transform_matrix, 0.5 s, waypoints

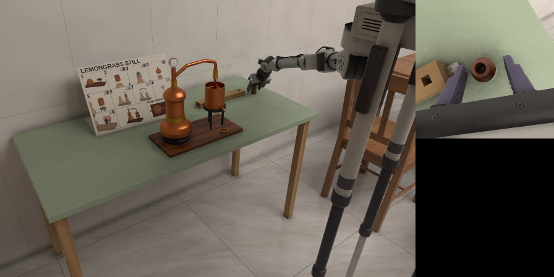R 955 -320 751, 56 -20 -81, -33 -94 0, 55. Base. Camera -253 1007 1493, 66 -55 -52, -63 -77 1
matrix: 0.760 -0.332 0.559 0.955 -0.269 -0.943 -0.196 -0.320 0.592 -0.001 -0.806 0.751; gripper: 0.055
base: 0.000 0.000 0.000

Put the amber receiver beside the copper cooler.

matrix: 0.761 -0.326 0.561 0.955 -0.268 -0.945 -0.187 -0.320 0.592 -0.008 -0.806 0.751; gripper: 0.015
